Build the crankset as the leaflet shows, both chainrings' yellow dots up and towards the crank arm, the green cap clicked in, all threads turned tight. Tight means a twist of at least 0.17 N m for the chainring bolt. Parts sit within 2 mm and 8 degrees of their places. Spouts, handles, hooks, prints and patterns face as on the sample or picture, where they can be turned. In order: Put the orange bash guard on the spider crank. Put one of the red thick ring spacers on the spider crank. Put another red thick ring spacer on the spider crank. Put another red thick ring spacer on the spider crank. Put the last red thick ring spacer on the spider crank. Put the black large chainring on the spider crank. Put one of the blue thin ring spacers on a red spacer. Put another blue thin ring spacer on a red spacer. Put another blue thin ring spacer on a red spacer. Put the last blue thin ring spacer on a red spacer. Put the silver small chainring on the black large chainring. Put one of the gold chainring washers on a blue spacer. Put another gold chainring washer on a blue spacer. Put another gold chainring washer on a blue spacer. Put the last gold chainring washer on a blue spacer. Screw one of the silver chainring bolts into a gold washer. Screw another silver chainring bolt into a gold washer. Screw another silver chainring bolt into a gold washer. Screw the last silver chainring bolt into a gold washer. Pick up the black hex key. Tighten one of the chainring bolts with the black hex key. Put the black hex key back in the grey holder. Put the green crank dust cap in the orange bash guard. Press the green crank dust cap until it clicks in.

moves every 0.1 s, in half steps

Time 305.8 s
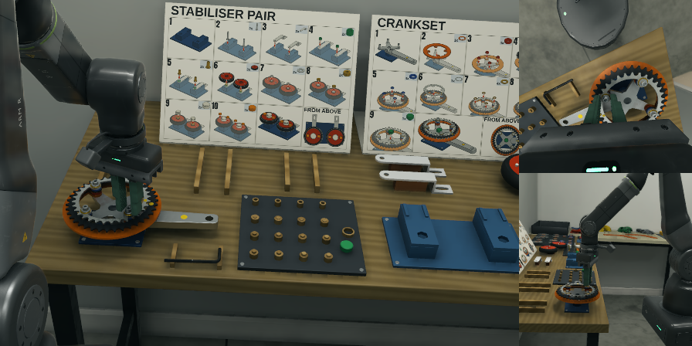C535 R454664459500600500406500535018e433530410

hold
hold
hold
hold
hold
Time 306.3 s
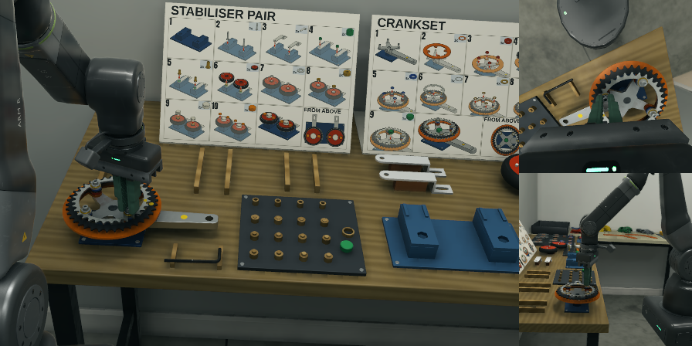C535 R454664459500600500406500535009e433530410

R501500498500508500500
R501500498500546500500
R501500498500586500500
R501500498500604500500
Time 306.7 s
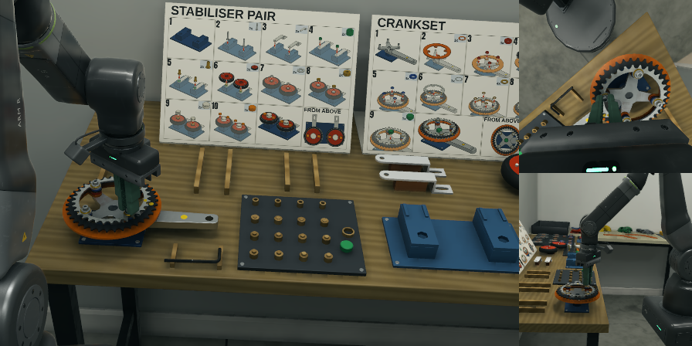C535 R454664459500600500418500557009e433530410

R501500498500606500500
R501500498500608500500
R501500498500608500500
R501500498500608500500
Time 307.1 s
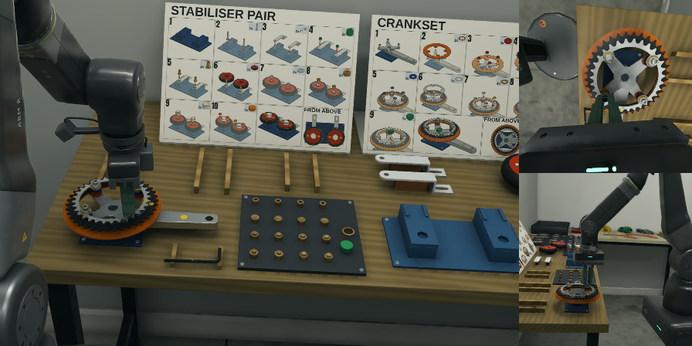C535 R454664459500600500496500600009e433530410

R501500498500606500500
R501500498500606500500
R501500498500608500500
R501500498500608500500
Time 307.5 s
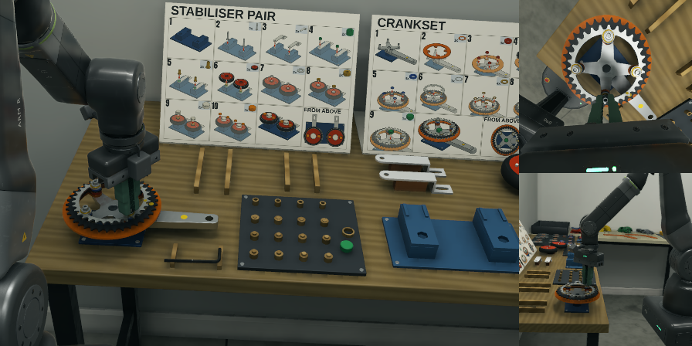C535 R454664459500600500570500571009e433530410

R501500498500608500500
R501500498500608500500
R501500498500608500500
R501500498500606500500
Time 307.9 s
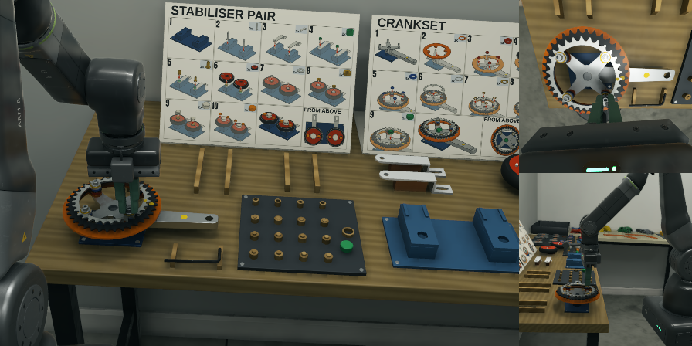C535 R454664459500600500600500507009e433530410

R501500498500606500500
R501500498500608500500
R501500498500608500500
R501500498500608500500
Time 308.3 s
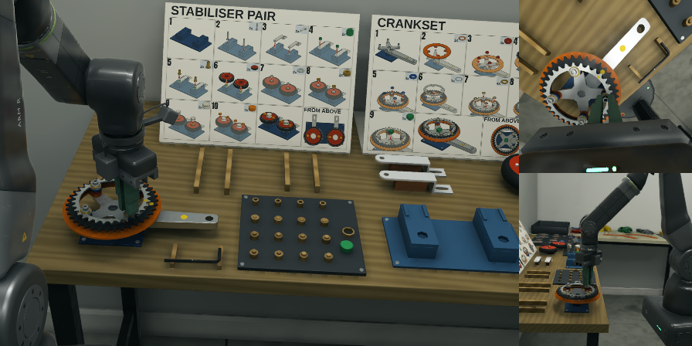C535 R454664459500600500566500425009e433530410

R501500498500608500500
R501500498500606500500
R501500498500606500500
R501500498500608500500
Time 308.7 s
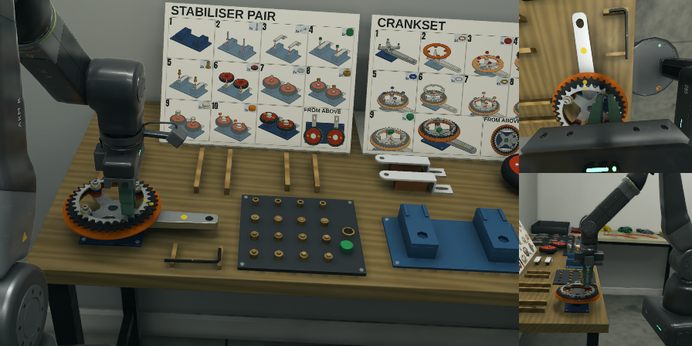C535 R454664459500600500490500401009e433530410

R501500498500608500500
R501500498500608500500
R501500498500608500500
R501500498500608500500
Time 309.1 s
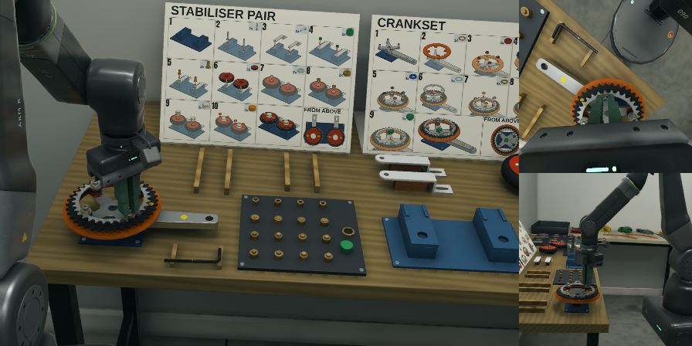C535 R454664459500600500420500440009e433530410

R501500498500600500500
R501500498500562500500
hold
hold
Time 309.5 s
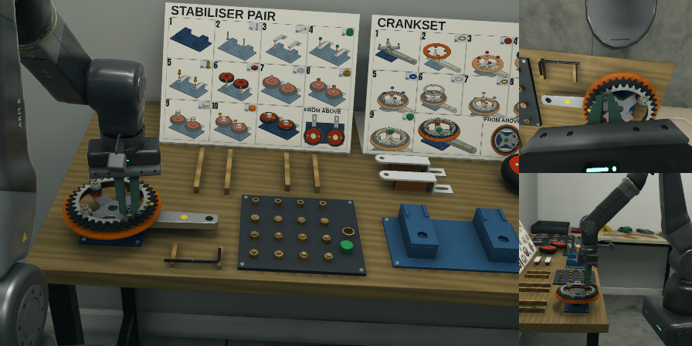C535 R454664459500600500401500484009e433530410

hold
R501500498500500500510
hold
hold
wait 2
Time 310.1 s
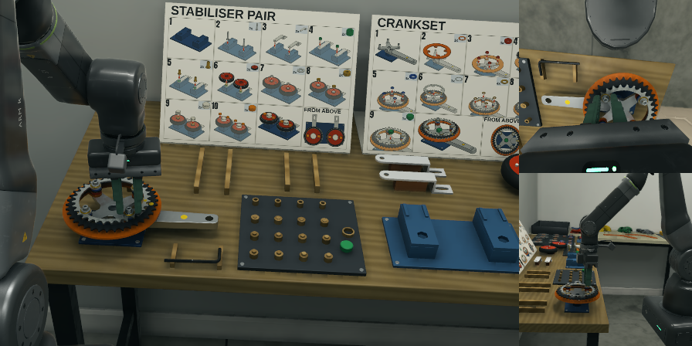C535 R454664459499600500401500484019e433530410

hold
R498500499501476498500
R498500499501432498500
R501498498500404500500
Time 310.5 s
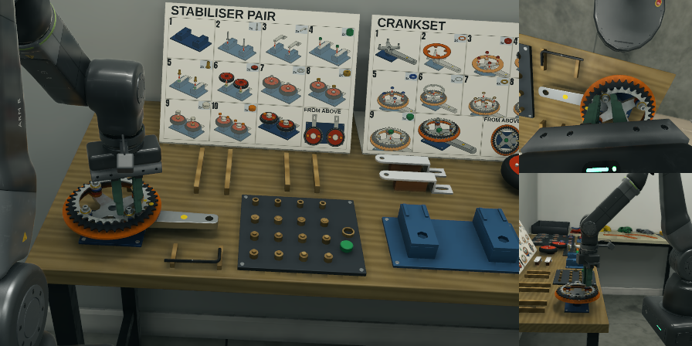C535 R454664459500600500408500461019e433530410

R501498498500396500500
R501498498500396500500
R499500497500396500500
R498500499500394500500
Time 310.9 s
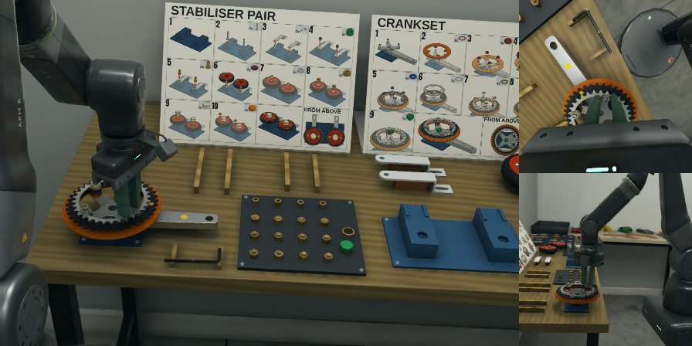C535 R454664459500600500463500407019e433530410

R498500499500394500500
R500498500500394500500
R501498498500396500500
R501500498500396500500
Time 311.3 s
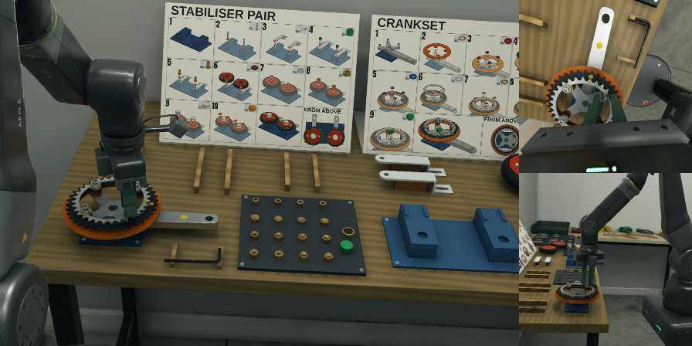C535 R454664459500600500533500406019e433530410

R499500497500394500500
R498498499500394500500
R500498500500394500500
R501500498500396500500
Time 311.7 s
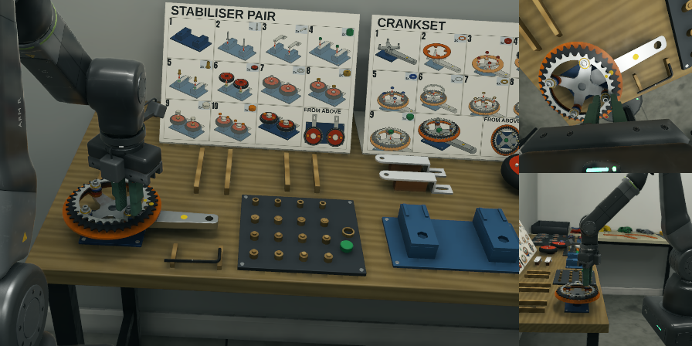C535 R454664459500600500591500459019e433530410

R501500498501396498500
R499500497501394498500
R498498499500394500500
R500498500500396500500
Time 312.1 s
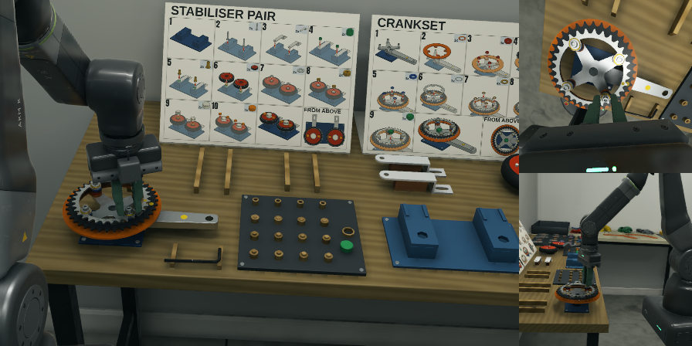C535 R454664459500600500593500537019e433530410

R501500498500396500500
R499500497500394500500
R499498497500394500500
R500498500500394500500
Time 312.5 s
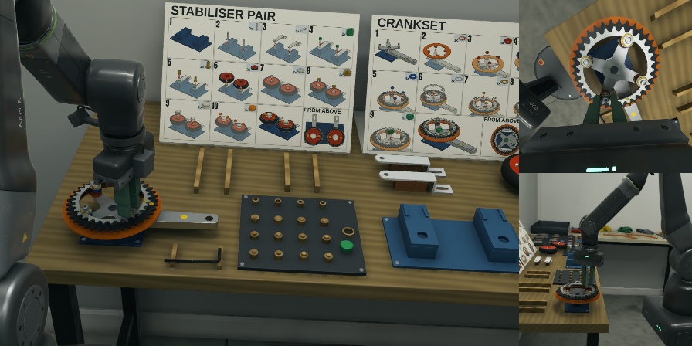C535 R454664459500600500528500596019e433530410

R500500500500396500500
R501500498500420500500
R499498497500462500500
R499498497502490501500
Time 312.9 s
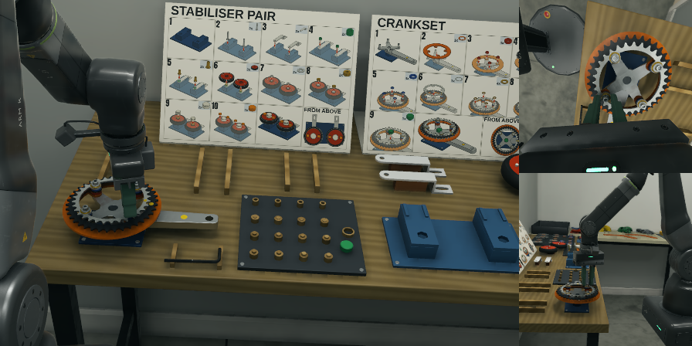C535 R454664459500600500473500596019e433530410

hold
R500500500500500500481
R500500500
hold
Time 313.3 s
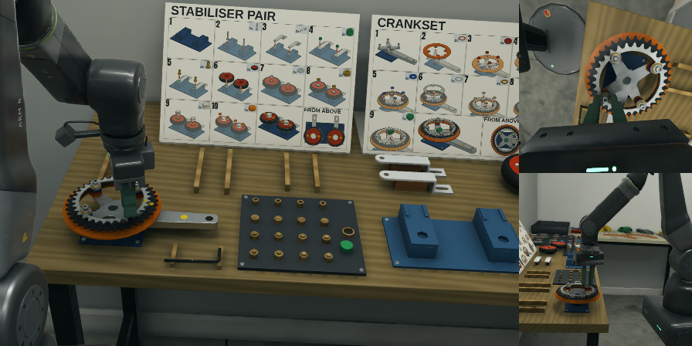C535 R454664459500600500471500596019e433530410

hold
hold
hold
R501498498500524500500
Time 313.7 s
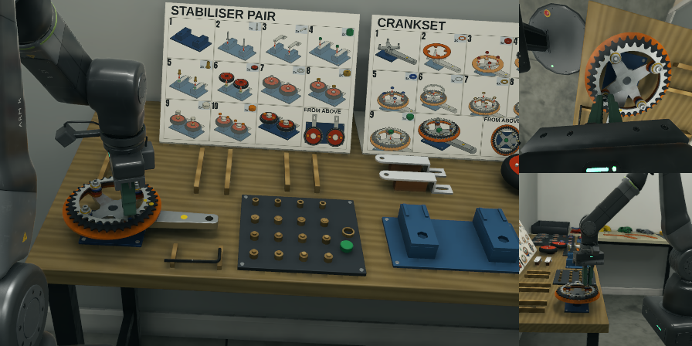C535 R454664459500600500474500596009e433530410

R501498498500568500500
R501500498500596500500
R499500497500604500500
R501500498500606500500
